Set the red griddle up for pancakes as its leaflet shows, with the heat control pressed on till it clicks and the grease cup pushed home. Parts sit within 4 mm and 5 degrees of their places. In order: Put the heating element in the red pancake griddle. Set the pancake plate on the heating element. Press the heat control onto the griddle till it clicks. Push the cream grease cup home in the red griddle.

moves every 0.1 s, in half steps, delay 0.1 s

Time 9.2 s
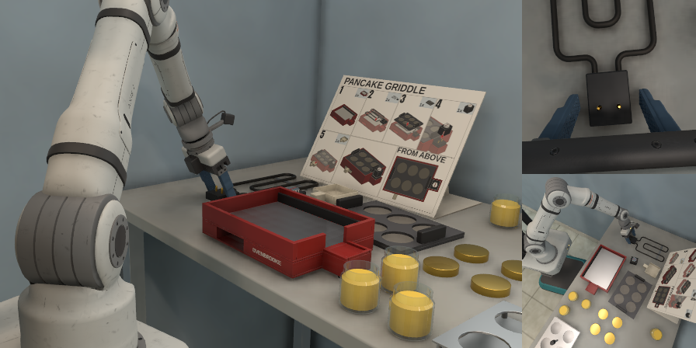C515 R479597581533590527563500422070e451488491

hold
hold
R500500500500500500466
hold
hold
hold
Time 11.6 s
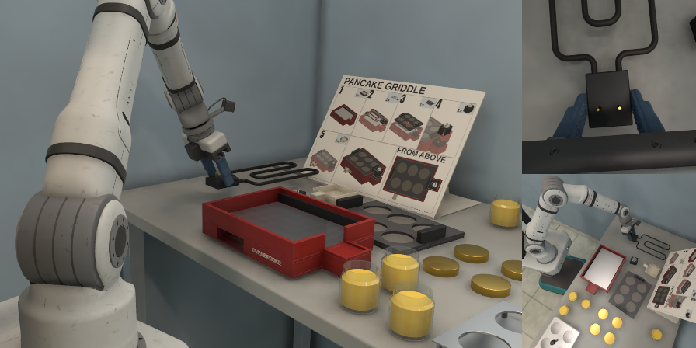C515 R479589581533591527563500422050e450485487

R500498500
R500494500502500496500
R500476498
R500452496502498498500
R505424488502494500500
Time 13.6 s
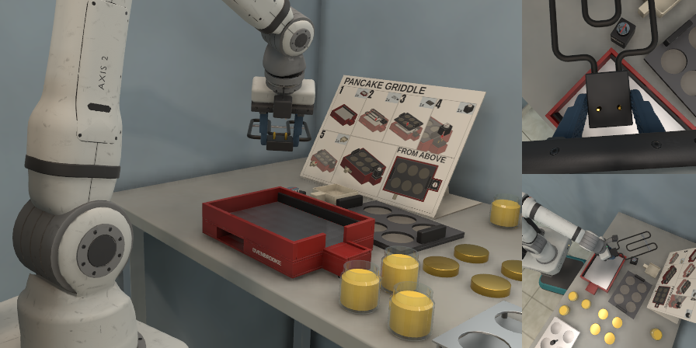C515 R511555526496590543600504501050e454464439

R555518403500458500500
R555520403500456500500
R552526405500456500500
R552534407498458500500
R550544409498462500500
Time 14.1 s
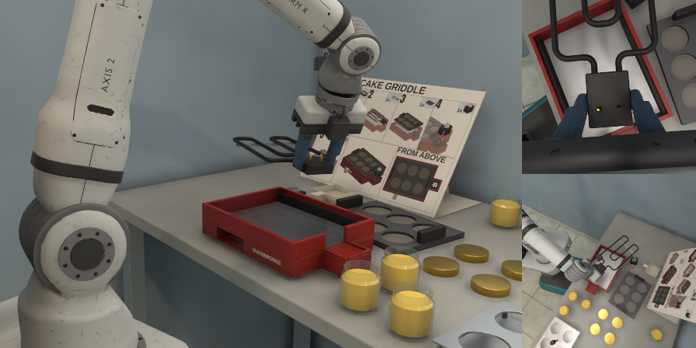C515 R524560502480590539592504538050e462465437

R547554415498464502500
R538564430500470502500
R527570451500478502500
R517560472500488500500
R507544487500494500500
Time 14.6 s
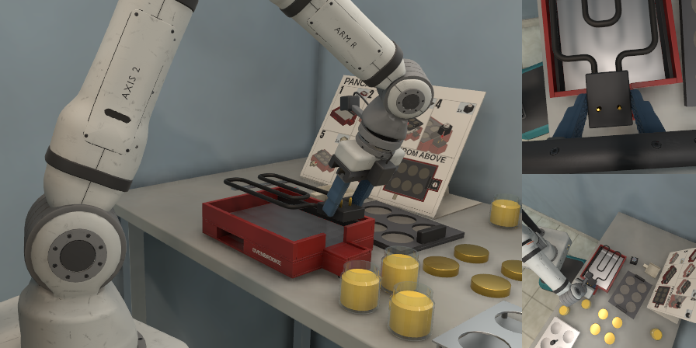C515 R534575484470590532579505561050e478470438

R500522496
hold
hold
R500498500
R500498500502500502500
R502498504502500504500
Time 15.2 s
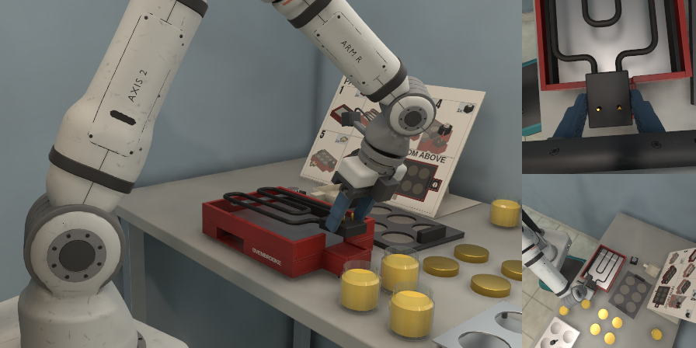C515 R534579483470590531578505562050e481472439

R503498508501498506500
R503502508
R504506504
R504508502
R504510502
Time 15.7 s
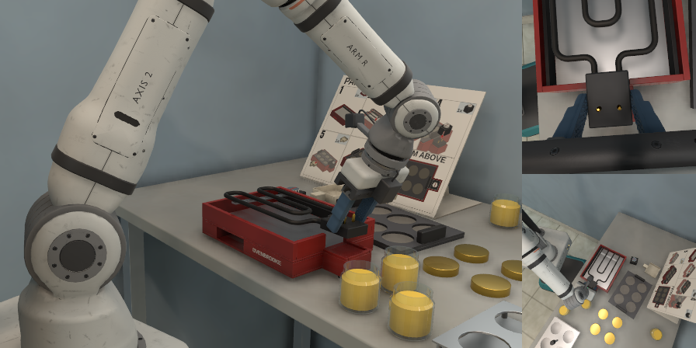C515 R535580485467589531578507563050e484473440

R502510502504500500500
R500508500504500496500
R500508500504502496500
R498508500504502496500
R498510502504500496500
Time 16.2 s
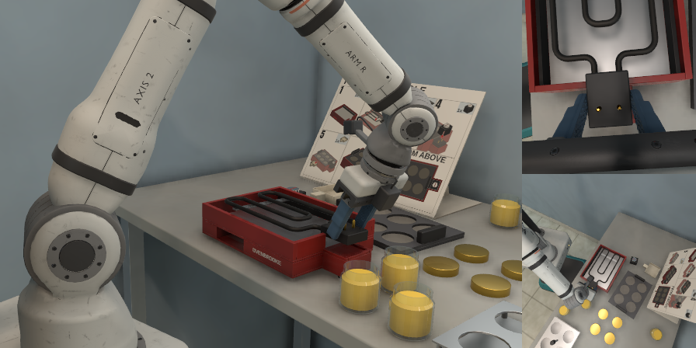C515 R535583485470589533578503562050e485473440

R498510502
R498510502504500500500
R498510500
R500510500
R500510500
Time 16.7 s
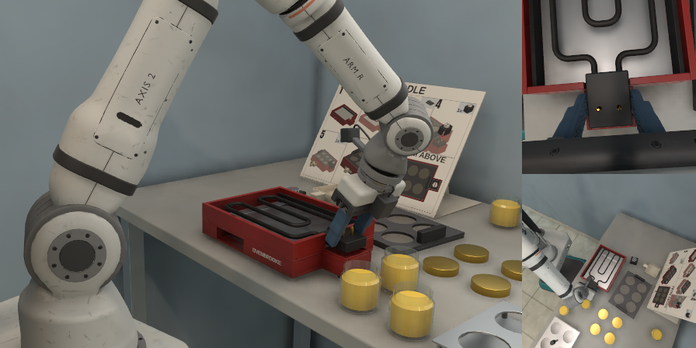C515 R535586485471589535578501563050e485473440

R500510500
R500508500
R500504500
hold
hold
R500502500498500500515
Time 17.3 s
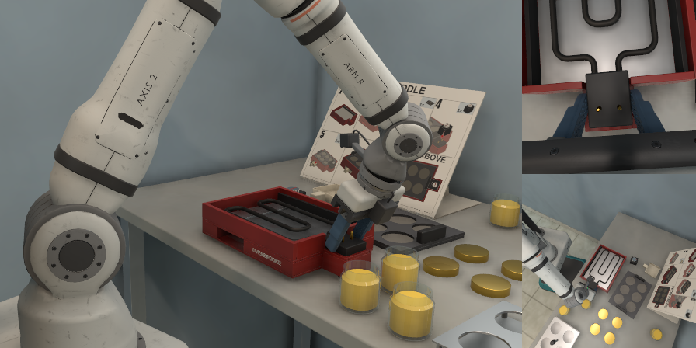C515 R535588485471589535578501563050e486474441

R500500500
hold
R500500500
hold
hold
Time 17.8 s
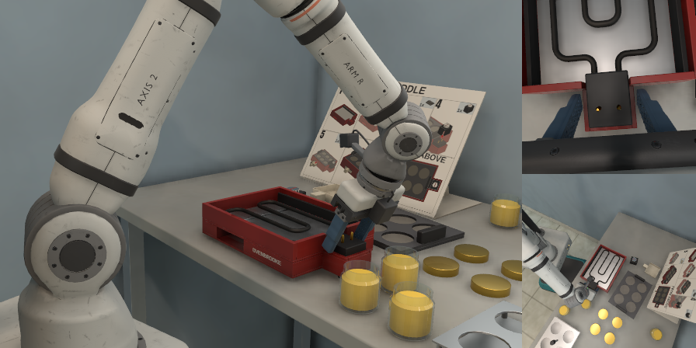C515 R535588485471589534578501563065e486474441

R500480500
R500458500500502500500
R506440505500518500500
R515438510500534500476
R530442519500548500500
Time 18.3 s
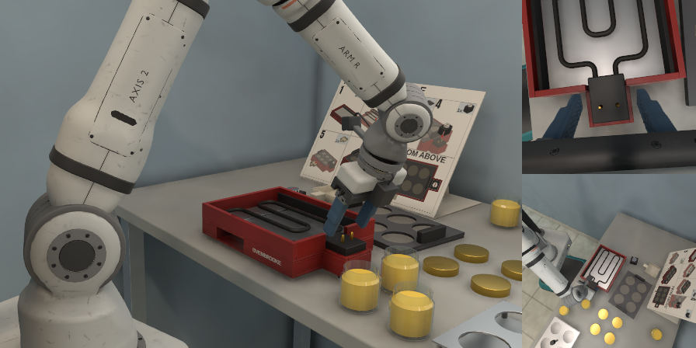C515 R536579486474589536583501556065e482472439

R543452529500556500500
R554462536502560500500
R562470539502560500500
R566480541500560498500
R568490541500560498500
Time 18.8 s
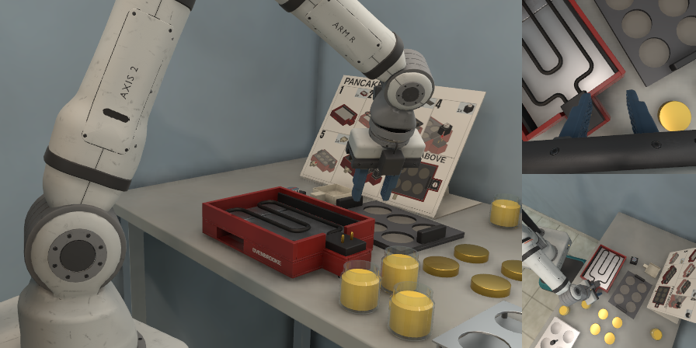C515 R550569495497590544600501504041e477470439

R568500541500560498500
R566508539500560500500
R564520539500560500500
R564528537500560498500
R563536535500560498500
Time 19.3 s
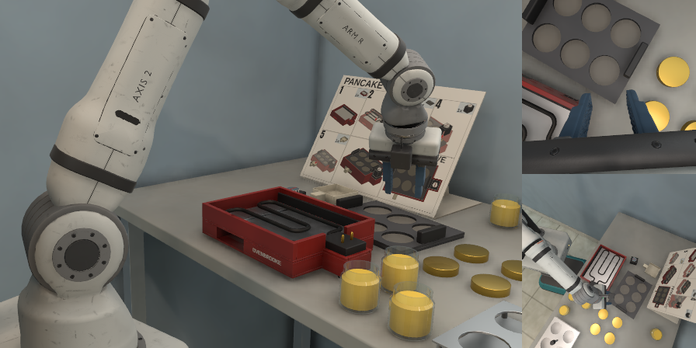C515 R565571504518590540591501458041e481472443

R561538533500558498500
R551540528500554498500
R542538521500548498500
R529532513500538500500
R517522508500526500500
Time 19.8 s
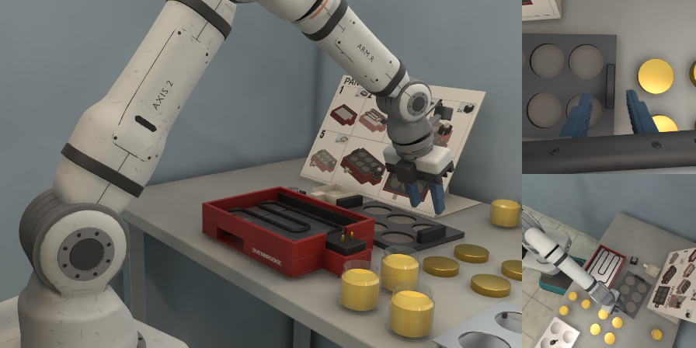C515 R579581511535590528562500422041e490479453

R506512503
R500504500500504498500
hold
hold
R506518505500500502500
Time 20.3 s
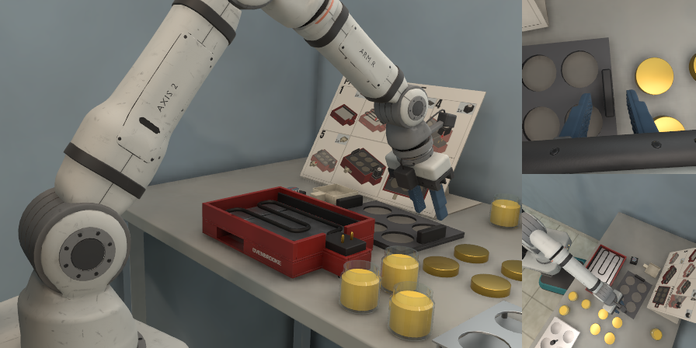C515 R580583512537589525555500417041e491481455

R511538511
R513552511
R509548509
R506536505
R504528504
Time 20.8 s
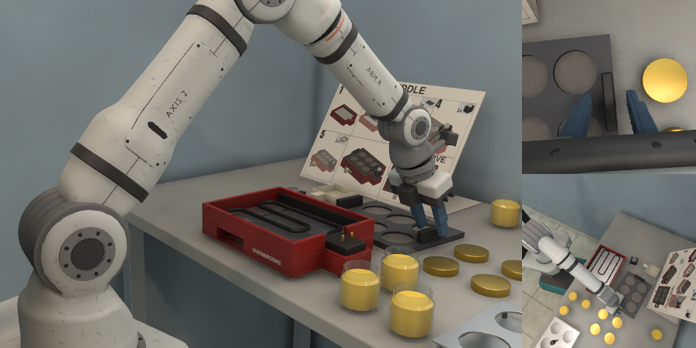C515 R582594514536590524555500417041e497486459

R502514502
R502506500
hold
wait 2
R500500500500498500460
hold
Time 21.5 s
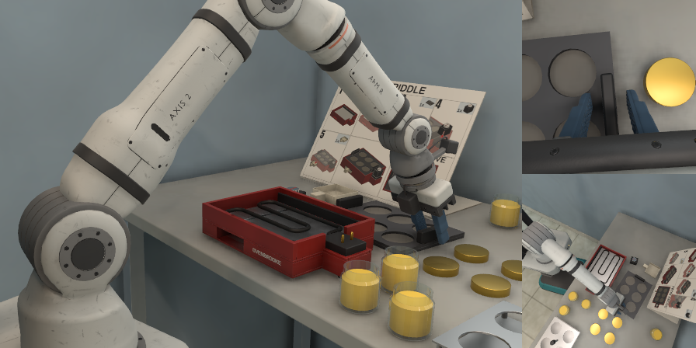C515 R583596514536590525556500417041e498487460

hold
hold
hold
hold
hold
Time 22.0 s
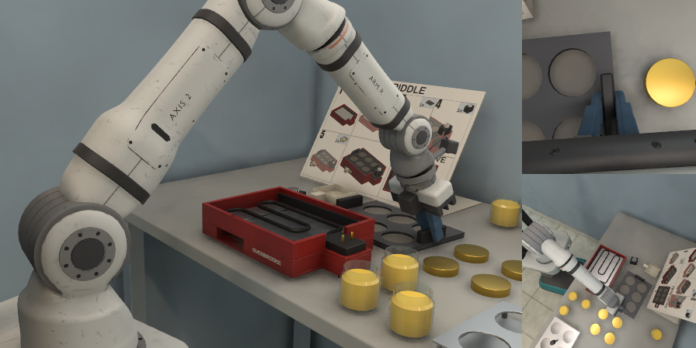C515 R583596514536590525556500417014e498487460

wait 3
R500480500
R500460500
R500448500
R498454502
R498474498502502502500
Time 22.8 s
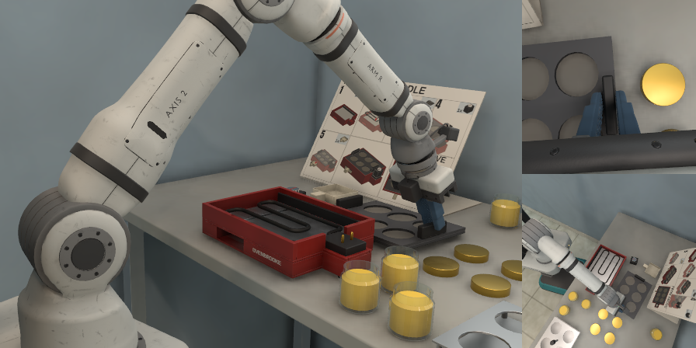C515 R583587514536590525556500417016e495484458

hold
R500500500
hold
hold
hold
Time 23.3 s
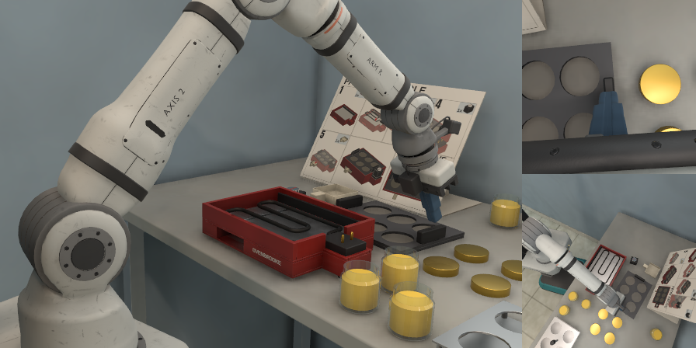C515 R583587514536590525556501417000e495484458

hold
R500500500500500500540
hold
hold
hold
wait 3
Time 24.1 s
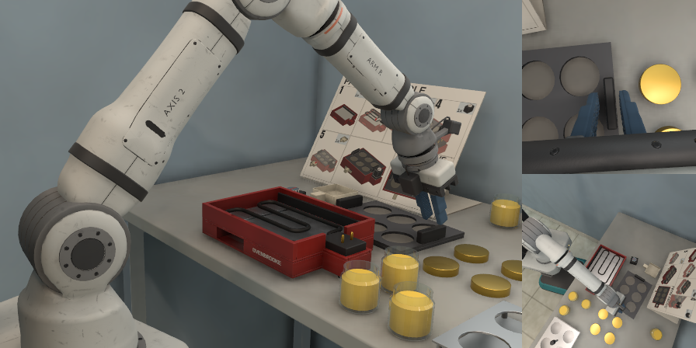C515 R583587514536590525556501417028e495484458

hold
hold
hold
R496512498
R494526495
R496534498
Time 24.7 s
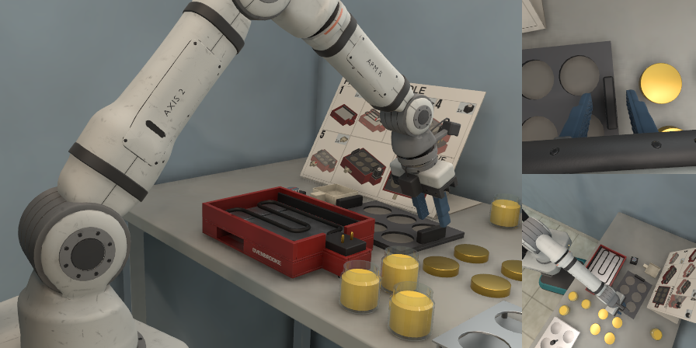C515 R582588514536590525556501417040e495484458

R500534500
R504528502
R504520502
R502512500
R500504500
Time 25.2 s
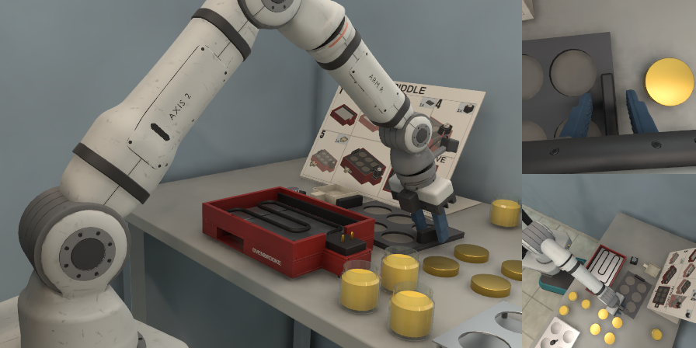C515 R583595514536590525556501417040e498487460

hold
hold
hold
R500500500500500500460
hold
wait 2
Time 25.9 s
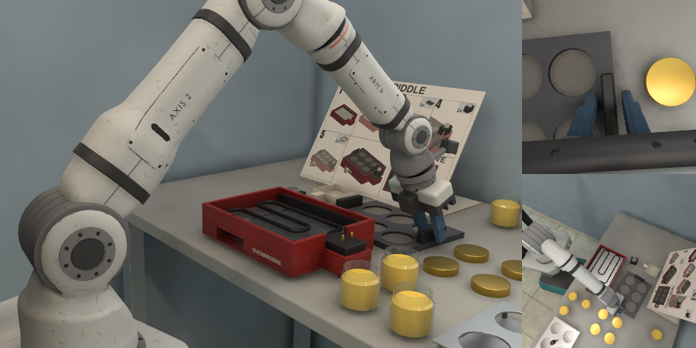C515 R583596514536590525556501417025e498487460

hold
hold
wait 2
R500478500
R500460500500500500500
R500448502
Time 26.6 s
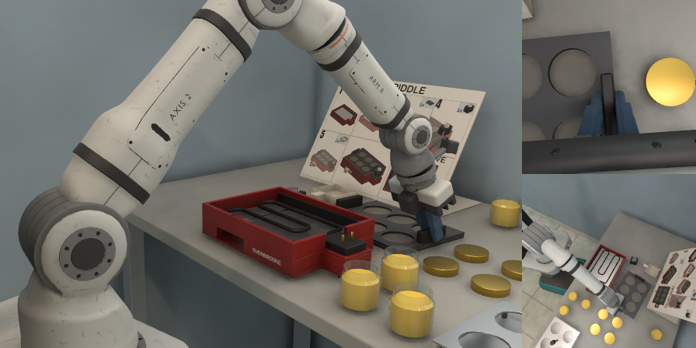C515 R583595514536590524556500417014e498487460

R496452500
R498468500
hold
hold
R498496502506500503500
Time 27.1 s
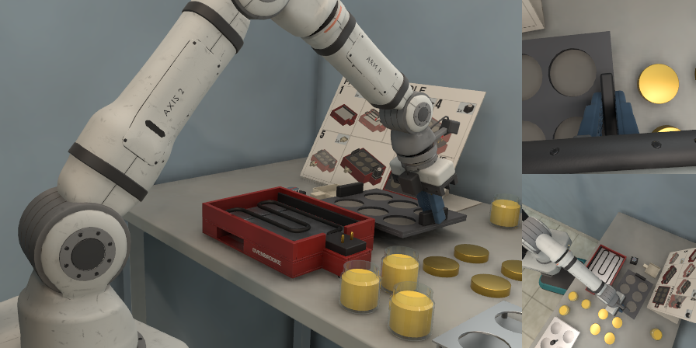C515 R583587514537590523556499417014e495484458

hold
hold
R498478500506500505500
R496458500
R490436497506498503500
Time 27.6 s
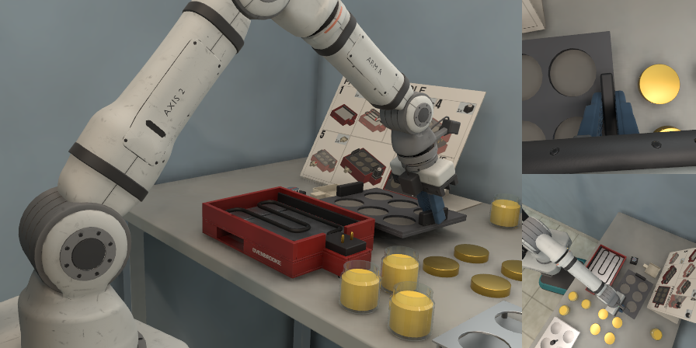C515 R583585514535590524556500417014e494483457

R483428494506498503500
R469426489506498505500
R454434481506498505500
R433456473506498505500
R419480467506496503500
